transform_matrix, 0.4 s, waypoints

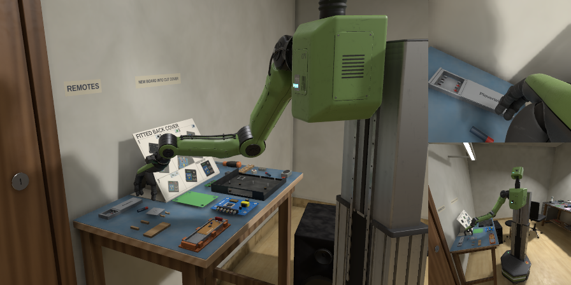R 527 -430 67, 6 3 -100, 59 -81 1, 65, tips 15 7 125, 24 87 126, 6 87 126, -10 40 66. Base. Camera 517 842 534, -19 -96 -22, -98 20 -3
matrix: 0.805 0.590 0.062 0.527 0.589 -0.807 0.033 -0.430 0.070 0.010 -0.998 0.067; gripper: 0.065; thumb: 0.015 0.007 0.125; index: 0.024 0.087 0.126; middle: 0.006 0.087 0.126; ring: -0.010 0.040 0.066
base: 0.000 0.000 0.000

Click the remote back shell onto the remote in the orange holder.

matrix: 0.679 0.734 0.001 0.640 0.734 -0.679 0.000 -0.453 0.001 0.001 -1.000 0.099; middle: 0.007 0.087 0.126; ring: -0.010 0.041 0.066
